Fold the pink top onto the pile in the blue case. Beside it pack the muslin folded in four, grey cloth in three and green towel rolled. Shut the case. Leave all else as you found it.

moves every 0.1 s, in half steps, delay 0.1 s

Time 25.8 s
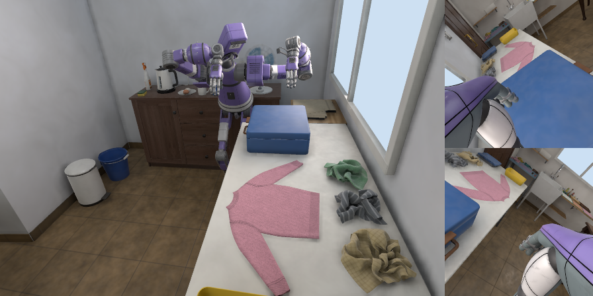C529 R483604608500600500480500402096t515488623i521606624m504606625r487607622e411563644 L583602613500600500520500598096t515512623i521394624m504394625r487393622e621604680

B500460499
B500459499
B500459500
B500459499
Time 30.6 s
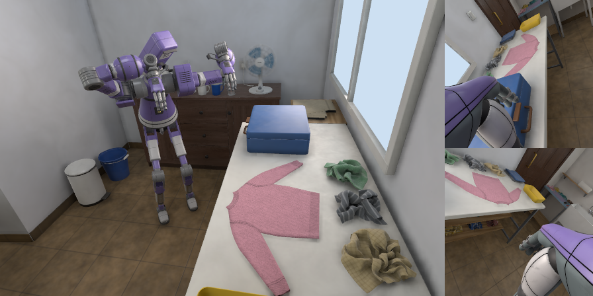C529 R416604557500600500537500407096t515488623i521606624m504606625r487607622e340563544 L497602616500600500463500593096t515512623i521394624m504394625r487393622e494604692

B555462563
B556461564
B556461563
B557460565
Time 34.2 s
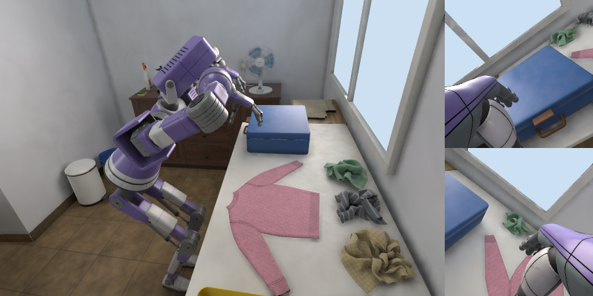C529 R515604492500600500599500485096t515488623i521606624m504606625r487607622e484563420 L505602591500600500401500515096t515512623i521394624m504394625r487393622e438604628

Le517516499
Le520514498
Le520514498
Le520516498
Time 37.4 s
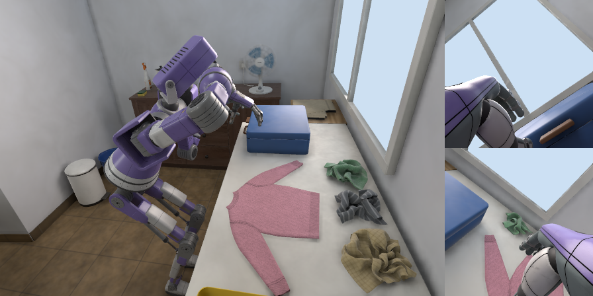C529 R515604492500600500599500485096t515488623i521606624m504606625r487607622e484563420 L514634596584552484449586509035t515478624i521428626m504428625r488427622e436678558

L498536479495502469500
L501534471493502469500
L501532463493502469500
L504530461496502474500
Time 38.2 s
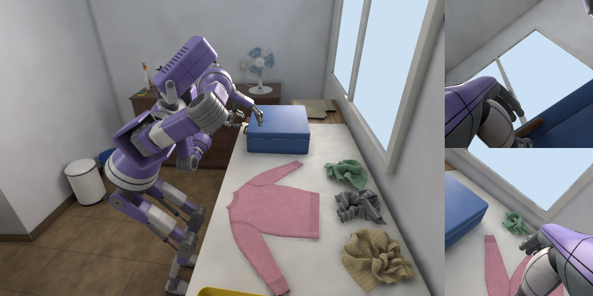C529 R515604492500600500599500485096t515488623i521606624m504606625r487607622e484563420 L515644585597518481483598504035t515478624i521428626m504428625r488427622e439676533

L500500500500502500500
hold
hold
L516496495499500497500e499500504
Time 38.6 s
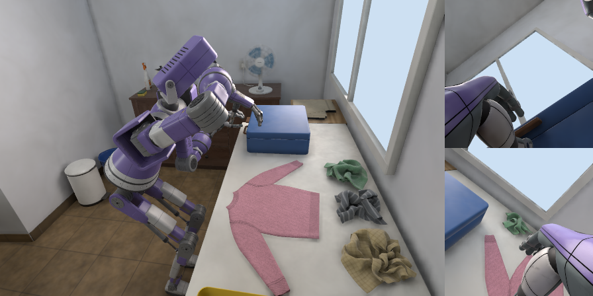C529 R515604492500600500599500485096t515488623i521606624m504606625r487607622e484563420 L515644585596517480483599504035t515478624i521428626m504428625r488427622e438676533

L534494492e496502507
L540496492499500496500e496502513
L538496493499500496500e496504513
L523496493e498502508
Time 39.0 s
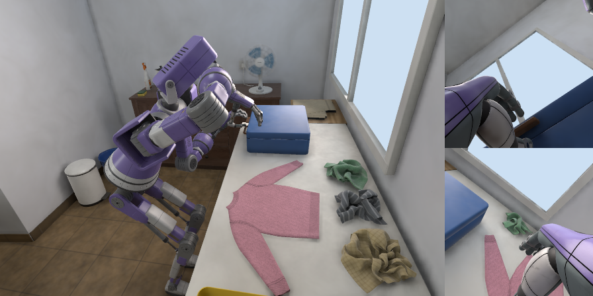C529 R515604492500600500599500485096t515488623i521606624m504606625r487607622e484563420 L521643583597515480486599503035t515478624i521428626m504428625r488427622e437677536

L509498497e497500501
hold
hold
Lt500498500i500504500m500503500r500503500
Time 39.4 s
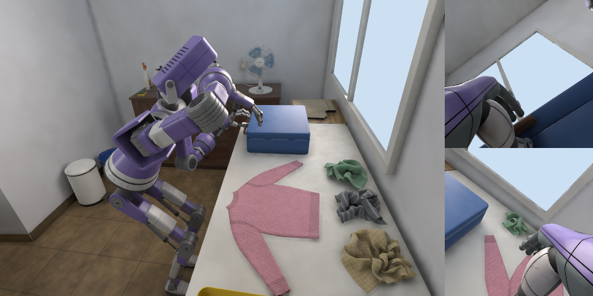C529 R515604492500600500599500485096t515488623i521606624m504606625r487607622e484563420 L523643583597514480486599503035t515478624i521428626m504428625r488427622e437677536

Lt500496500i500506500m500505500r500505500
Lt500496500i500506500m500505500r500505500
Lt500496501i500500499m500500499r500505500
L500502500t500497500m500499499r500505500
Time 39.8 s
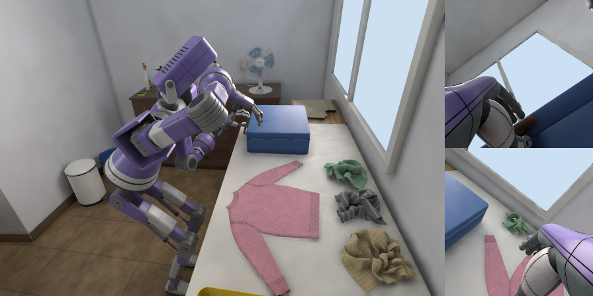C529 R515604492500600500599500485096t515488623i521606624m504606625r487607622e484563420 L523643583597514480487599503027t515474624i521433626m504431625r488433622e437677536

Lt500496500i500498500m500498500r500505500
Lt500495500r500505500
Li500499500r500505500
Lt500496500r500505500
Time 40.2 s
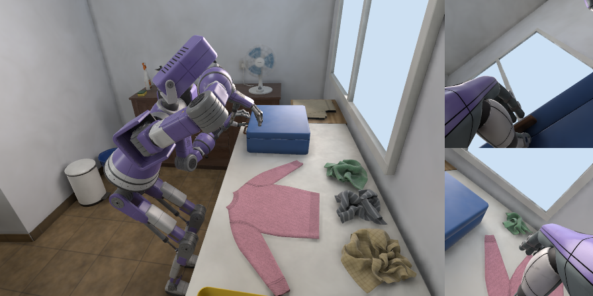C529 R515604492500600500599500485096t515488623i521606624m504606625r487607622e484563420 L523643583597514480486599503024t515469625i521431625m504430625r488439622e437677536

Lt500495500r500505500
Lt500495500r500505500
Lt499496500r500501500
Lt499495500i500499500
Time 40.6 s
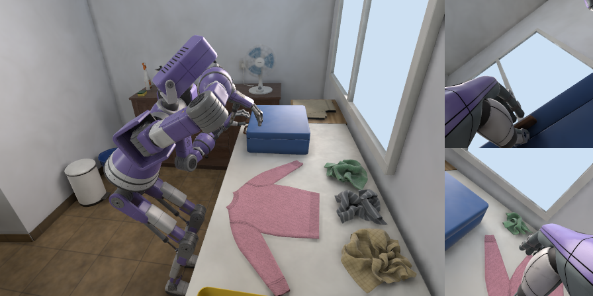C529 R515604492500600500599500485096t515488623i521606624m504606625r487607622e484563420 L523643583597514480486599503019t515464625i521430625m504430625r487443622e437677536

Lt500495500
Lt500496498i500502500m500501500r500492499
Lt501489495i500507499m500504499
Lt502482492i500511498m500506499
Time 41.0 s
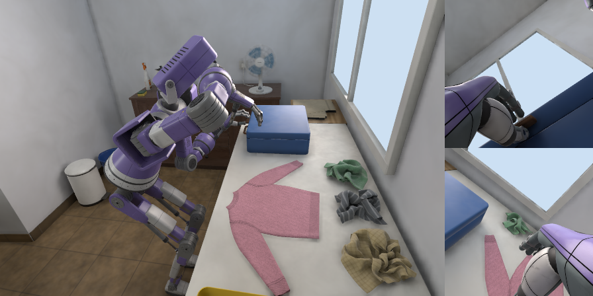C529 R515604492500600500599500485096t515488623i521606624m504606625r487607622e484563420 L523643583597514480486599503016t515462624i521432625m504430625r487437621e437677536

Lt502481492i500509498m500506498r500499500
Lt502481492i499509497m500506498r500502500
hold
Lr500502499
Li500509498
hold
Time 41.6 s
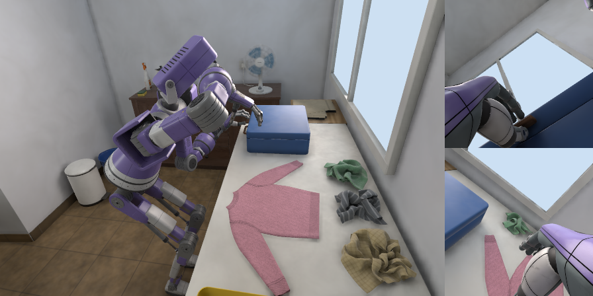C529 R515604492500600500599500485096t515488623i521606624m504606625r487607622e484563420 L523643583597513480487599503014t515461624i521433625m504430625r487438620e437677536

hold
L500496500
L500492500
L500488500e491502508
L500486500e488502511
L500484500e488502511
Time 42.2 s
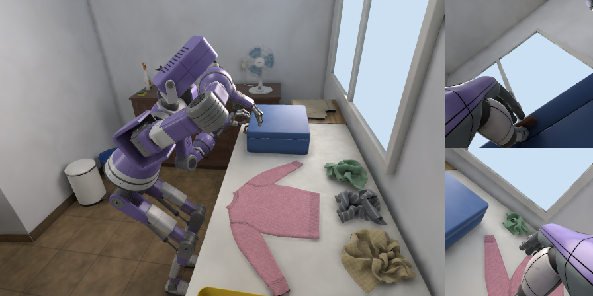C529 R515604492500600500599500485096t515488623i521606624m504606625r487607622e484563420 L524642583597514480486599503014t515462624i521434625m504431625r487438620e437677536

L500484500e491502508
L498484499e494502506
L497484501e494502506
L497484501500498500500t502480492m500504499e491502508
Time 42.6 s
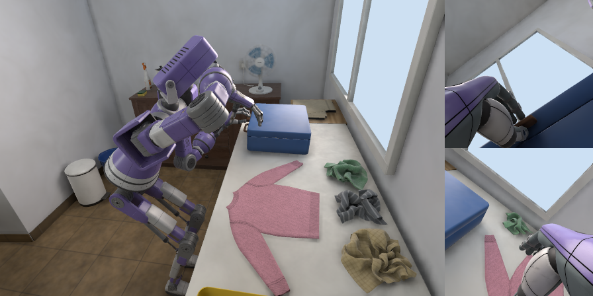C529 R515604492500600500599500485096t515488623i521606624m504606625r487607622e484563420 L524639583597514480486599503006t516458623i521439623m504435623r487438620e435677539

L497484501i500504499m500502500e489502509
L496484499500500500500e488502513
L496486499t502482493m500501500e491500510
L496490501i500505499m500501500
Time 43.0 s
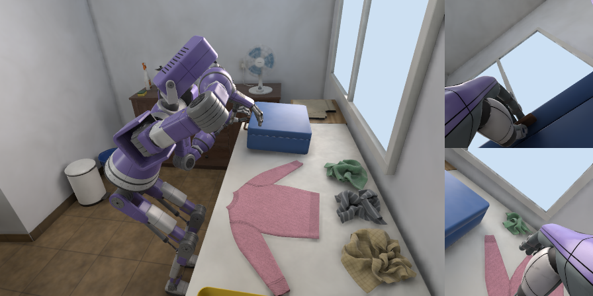C529 R515604492500600500599500485096t515488623i521606624m504606625r487607622e484563420 L525637582597515480486599503004t516458623i521439624m504437623r487438620e433678541

Lm500501500
Lt502481492i499506498m500502500
hold
L496498501
L494502500e488500505
L494506500e481500509
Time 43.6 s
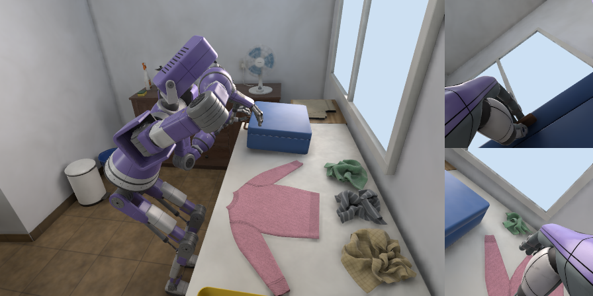C529 R515604492500600500599500485096t515488623i521606624m504606625r487607622e484563420 L525637583597515480486599503004t516457624i520439624m504438624r487438620e432677541

L493508502e481498509
L493510502e483498507
L494512500e483498507
L496512501501500498500e483500507
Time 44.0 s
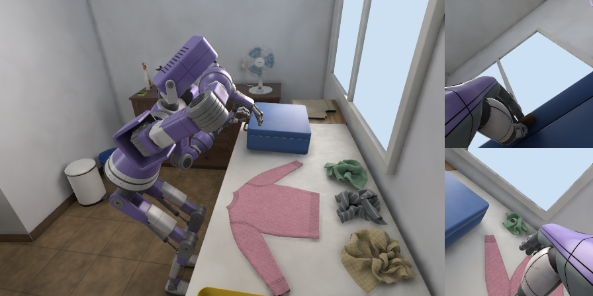C529 R515604492500600500599500485096t515488623i521606624m504606625r487607622e484563420 L524639583597514480486599503004t516457624i520439624m504438624r487438620e430677542

L496512501e485498508
L496510501t502481492e485498508
L498508499e485498508
L498506499e489500509
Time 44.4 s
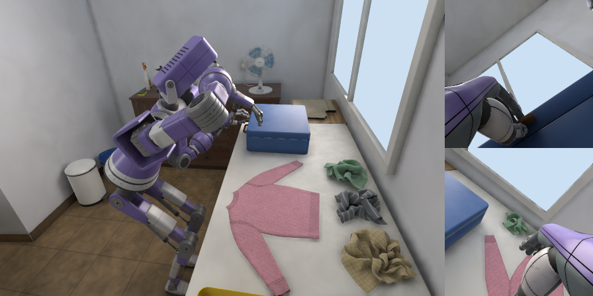C529 R515604492500600500599500485096t515488623i521606624m504606625r487607622e484563420 L523642583597514480487599503004t516457624i520439624m504438624r487438620e426677544

L500500500e494500505
hold
hold
L500498500
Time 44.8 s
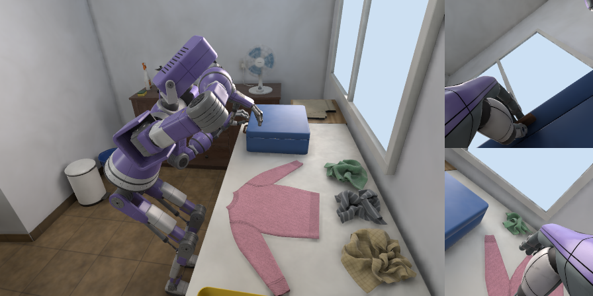C529 R515604492500600500599500485096t515488623i521606624m504606625r487607622e484563420 L523643583597514480487599503003t515457624i520439624m504438624r487438620e425677545

L500500500
L500504500e492498506
L500506500e486498510
L500506500e486498510
L500506500e489500507
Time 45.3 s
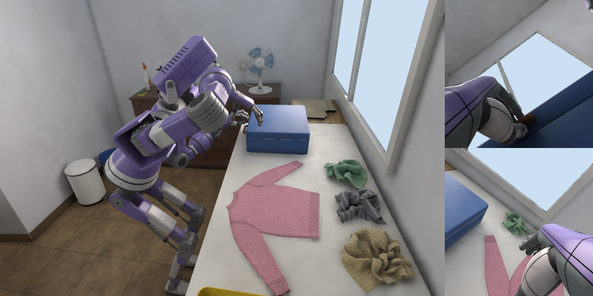C529 R515604492500600500599500485096t515488623i521606624m504606625r487607622e484563420 L522644583597514480487599503003t516457624i520439624m504438624r487438620e423676546

Le494500505
hold
hold
R499502502
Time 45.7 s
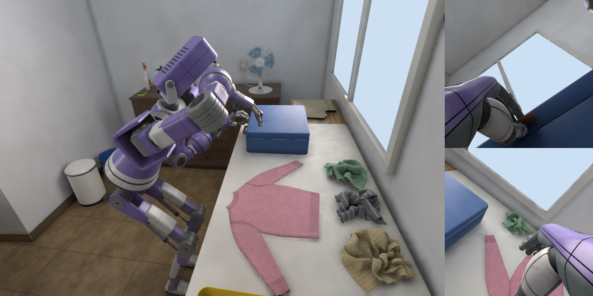C529 R515604492500600500599500485096t515488623i521606624m504606625r487607622e484563420 L522644583597513480487599503003t516457623i520439624m504438624r487438620e422676547

R498506508503500503500
R495514517510502507500
R489524530519502512500e506510500
R480534544528504517500e508512500
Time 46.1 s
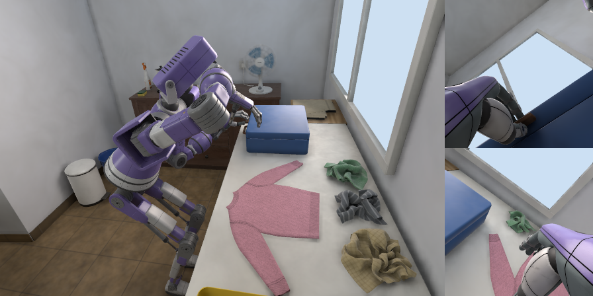C529 R513607495495600507599506484096t515488623i521606624m504606625r487607622e485565421 L522644583597513480487599503003t516457623i520439624m504438624r487438620e422676547

R472540556537508524500e511518504
R462544568542512532500e515524505
R453544577548516540500e517530505
R444540585552520550500e521536507
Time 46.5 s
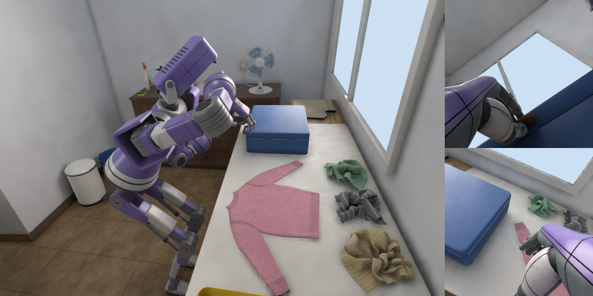C529 R505616511476590537593532482096t515488623i521606624m504606625r487607622e488569422 L522644583597513480487599503003t516456623i520438624m504438624r487437620e422676547

R437534589555528559500e523544507
R430522591558534570500e521546507
R426510590557540581500e519548506
R428496591555548593500e520552510
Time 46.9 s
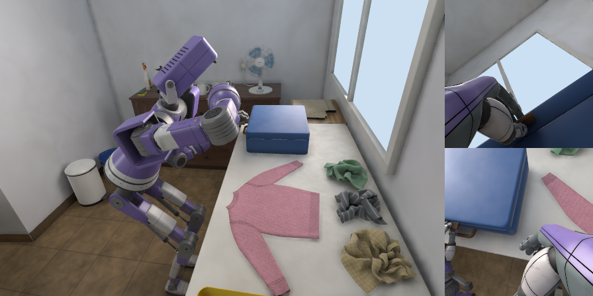C529 R489619531454549574561578486096t515488623i521606624m504606625r487607622e492578424 L522644583597513480487599503003t516456623i520438624m504438624r487437620e422676547

R438482585549552603500e520558510 Lt501482492
R451472577545552612500e518560510
R467466567538554621500e515562511
R482464559534554632500e513568510
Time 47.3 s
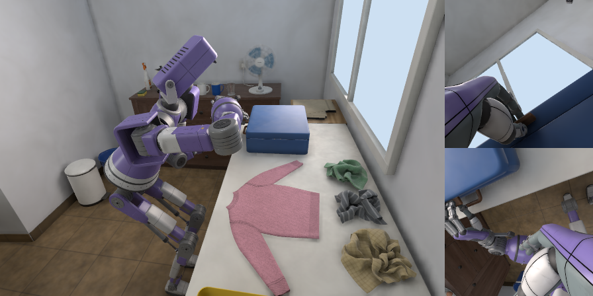C529 R479612548474490596484599506096t515488623i521606624m504606625r487607622e496590427 L522644583597513480487599503003t515456623i520438624m504438624r487437620e422676547

R500468548529552637500e510568516
R520478538524550639500
R532490531520546643500
R540504521520542638500e501572517
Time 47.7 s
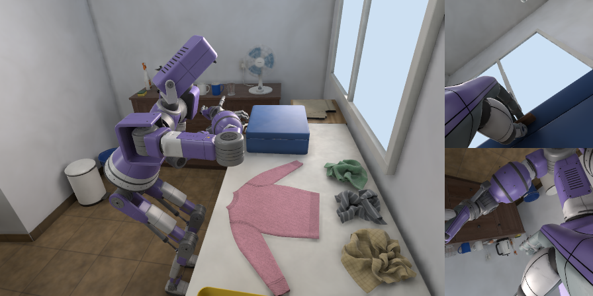C529 R484606557532475592417539539096t515488623i521606624m504606625r487607622e498603430 L522644583597513480487599503003t515456623i520438624m504438624r487437620e422676547

R544520514518540636500e499568516
R546536508518538631500e497564516
R544546501517534620500e493558515
R539556495517534614500e491554514
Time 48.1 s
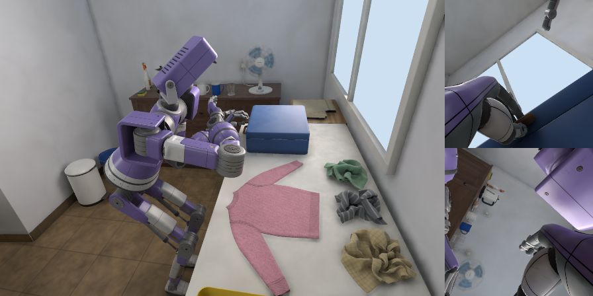C529 R495614558563513577434456561096t515488623i521606624m504606625r487607622e497616433 L522644583597513480487599503003t515456623i520438624m504438624r487437620e422677547

R531562493517534606500e491550516
R524564491515532593500e491544516
R519562487512530581500e490538513
R513560485511530573500e490534512
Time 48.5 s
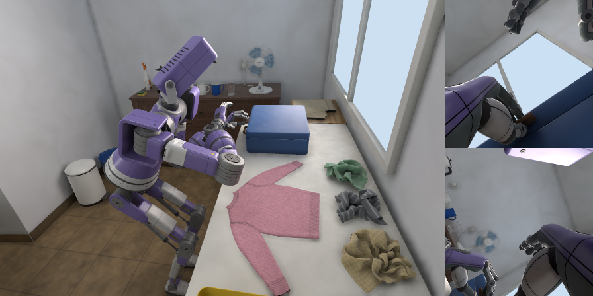C529 R500629556557549566495422563096t515488623i521606624m504606625r487607622e495626436 L522644583597513480487599503003t515456623i520438624m504438624r487437620e422676547

R506552487511526560500e492530512
R502544488508522547500e493524510
R501536490506518535500e494518506
R500526492503512524500e494512505
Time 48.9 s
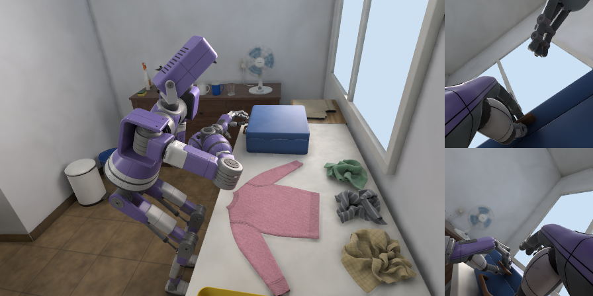C529 R500639553547564561534424555096t515488623i521606624m504606625r487607622e493631438 L522644583597513480487599503003t515456623i520438624m504438624r487437620e422676547

R501514496502506513500e499506504
hold
R500500500
R500500500500500500500
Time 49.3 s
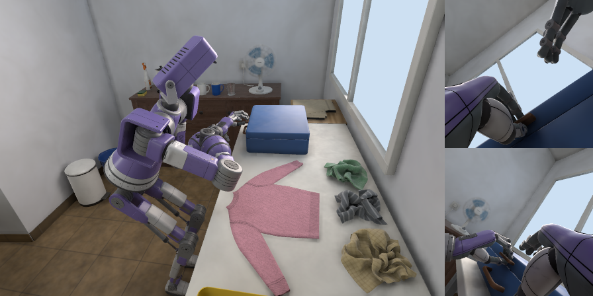C529 R500641553544567560540425554096t515488623i521606624m504606625r487607622e493632438 L522644583597513480487599503003t515456623i520438624m504438624r487437620e422677547

hold
Rt500502501i500498501m500497500r500497500
R501502503t500505501i500495501m500495500r500495500
R503504505t500504501m500495500r500495500
R506506508t500506501i500494500m500495500r500495500
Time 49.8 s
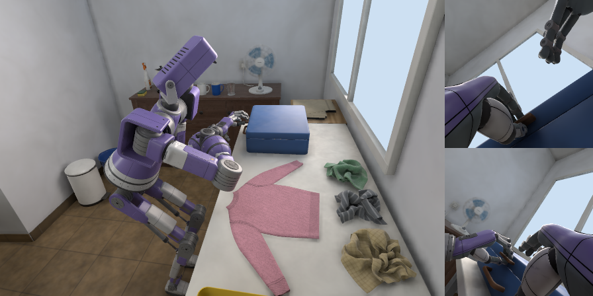C529 R501641553544567560540426554094t515492624i521601625m504602625r488602622e493632439 L522644583597513480487599503003t515456623i520438624m504438624r487437620e422677547

R507508511501500498500t500506500i500495500m500495500r500495500
R507510511i500495500m500495500r500495500
R507510511t500504500i500495500m500495500r500495500
R507508511502500501500t500505500i500495500m500495500r500495500
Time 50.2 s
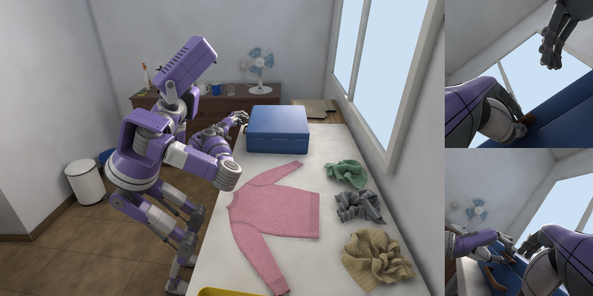C529 R502643556545566560539425553081t515499624i521594625m504596625r488596622e493634441 L522644583597513480487599503003t515456623i520438624m504438624r487437620e422677547

R507508511503500499500t500506500i500495500m500495500r500495500
R507508511i500495500m500495500r500495500
R507508511t500505500i500495500m500495500r500495500
R507508511t500505500i500495500m500495500r500495500
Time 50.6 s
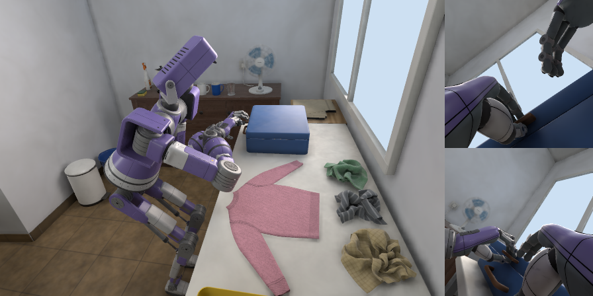C529 R504645558545565561539424553070t515504624i521588625m504590625r488590622e492635442 L522644583597513480487599503003t515456623i520438624m504438624r487437620e422677547

R507508511503500499500t500505500i500495500m500495500r500495500
R507508511t500505500i500495500m500495500r500495500
R507508513t500504500i500495500m500495500r500495500e501500511
R507508513t500504500i500495500m500495500r500495500
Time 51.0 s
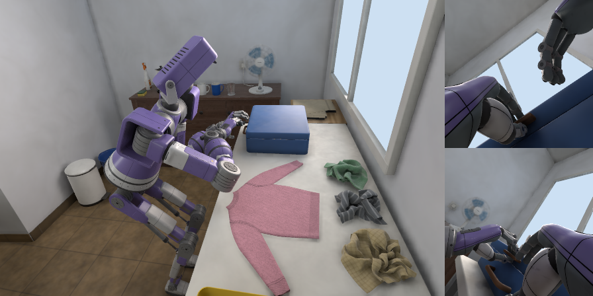C529 R505646560546564561538424552056t515511624i521581625m504583625r488583622e492637444 L522644583597514480487599503003t515456623i520438624m504438624r487437620e422676547

R507506513501500498500t500504500i500495500m500495500r500495500
R507508511t500504500i500495500m500495500r500495500
R507506511503500499500t500504500i500495500m500495500r500495500
R509506511t500504500i500495500m500495500r500495500
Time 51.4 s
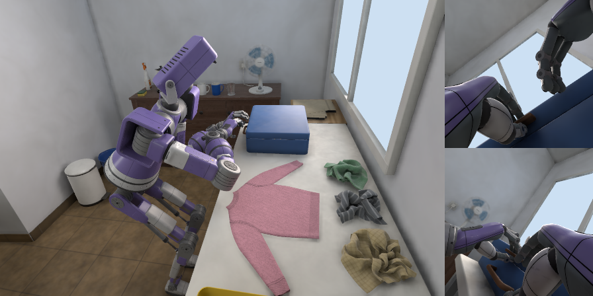C529 R507648563546564562538423551045t515516624i521575625m504576625r488576622e492638446 L522644583597513480487599503003t515456623i520438624m504438624r487437620e422676547

R508506513t500504500i500495500m500495500r500495500
R507506513t500504500i500495500m500495500r500495500
R507506511t500504500i500495500m500495500r500495500
R509506511t500504500i500495500m500495500r500495500
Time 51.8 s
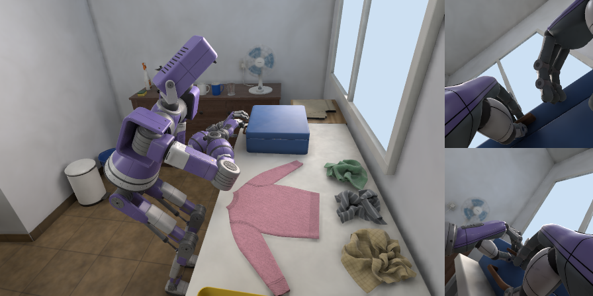C529 R508649565546563562537422551034t515520624i521568625m504570625r488570622e491639448 L522644583597513480487599503003t515456623i520438624m504438624r487437620e422676547

R508506513t500504500i500495500m500495500r500495500 Li501507498m500502499r500500501
R507506513t500505500i500495500m500495500r500495500
R507504513t500505500i500495500m500495500r500495500e501500511
R509504511503500499500t500505500i500495500m500495500r500495500e501500511 Lr500502499
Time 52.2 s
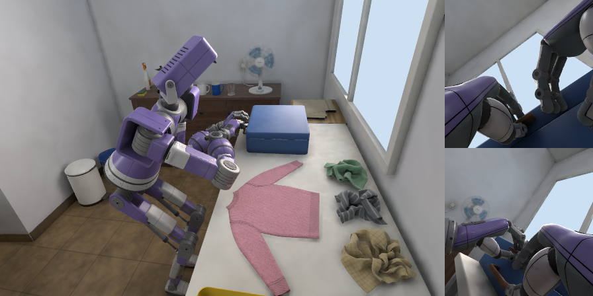C529 R510650568546563562538422551022t515526624i521562625m504563625r488563622e491640451 L522644583597514480487599503003t515456623i521438624m504438624r487437621e422676547

R509504511t500505500i500495500m500495500r500495500
R507506513t499505500i500495500m500495500r500495500
R507504513t499505500i500494500m500495500r500495500
R508504513t500505500i500494500m500495500r500495500
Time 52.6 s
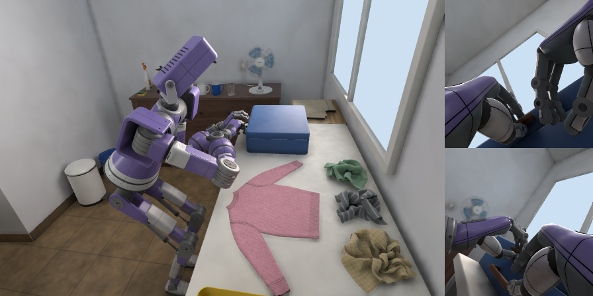C529 R511651571547562563537422550010t515532625i521555626m504557625r488557622e491640453 L522644583597514480487599503003t515456623i521438624m504438624r487438621e422676547

R509504511t500505500i500495500m500495500r500495500e492512512
R508504513t500505500m500495500r500495500e488520511
R507504513t500505500r500497500e488520511
R505504510t500505500e489516509
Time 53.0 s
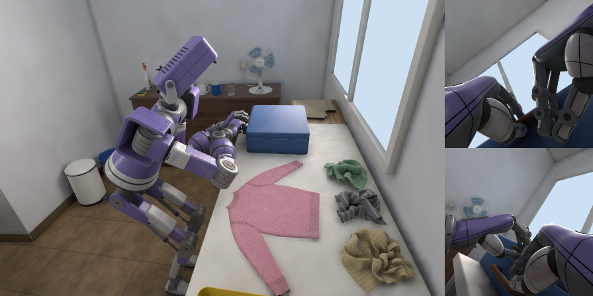C529 R513652574547562563537422550000t515538625i521551626m504551626r488551622e489643455 L522644583597514480487599503003t515456623i521438624m504438624r487438621e422677547

R505502506t500506500e489514507
R503502503t501509497i500494498m500497499
Rt502515494i499490496m500496498
Rt501508497i499494498m500498499
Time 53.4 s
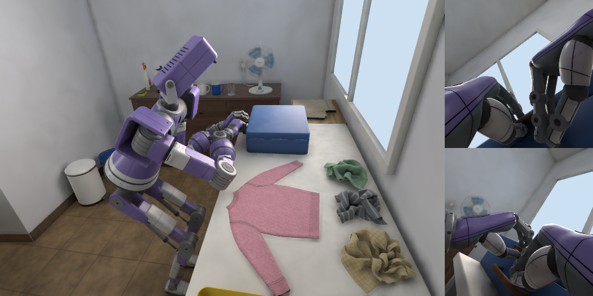C529 R514653574547562563537422550000t515542624i521551626m504549625r488551622e488645456 L522644583597514480487599503003t515456623i521438624m504438624r487438621e422676547

Rt501502499i500497499m500500499
Rt501501499i500498499
Lr501500500
R500504500501500498500t501504498
R500508500e485520502
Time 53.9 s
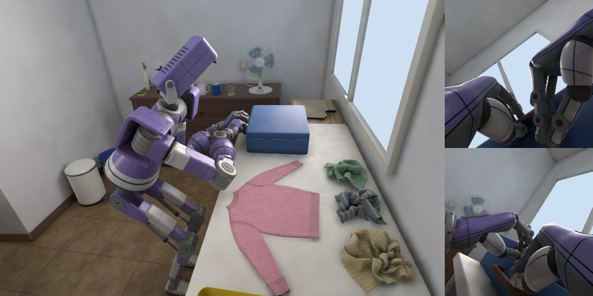C529 R514653574547562563537422550000t514539624i521549625m504549624r488551622e488645456 L522644583597514480487599503003t515456623i521438624m504438624r488437621e422676547

R502510501e481526500
R502508501t501504499e485520502
R500510500e489514501
R500510500e492508500
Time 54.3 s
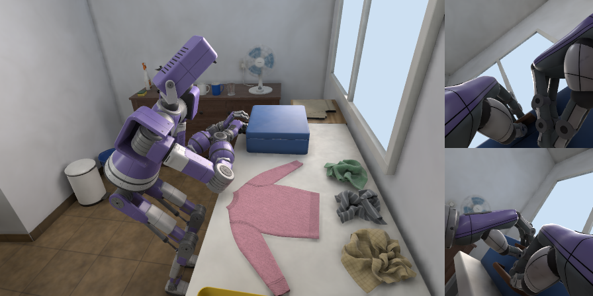C529 R514654575547562563537421550000t514539624i521549625m504549624r488551622e484649456 L522644583597514480487599503003t515456623i521438624m504437624r488437621e422676547

R500510500i501501500e494506500
R500510500i501497499m500498501r500496500e496506501
R502512501502502501500i500498499e496508501 Lt502481491
R502500501500500500500t500504499i500498499 L500498500
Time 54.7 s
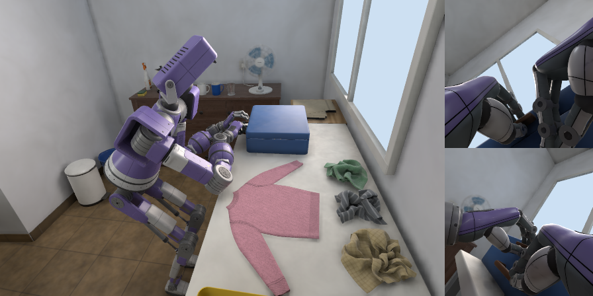C529 R514655575547561563536421550000t514539624i522548625m504550624r488550622e484650456 L522644583597514480487599503003t515456623i521438624m504437624r488437621e422676547

hold
R504502501499500502500m500498499
hold
R500502500
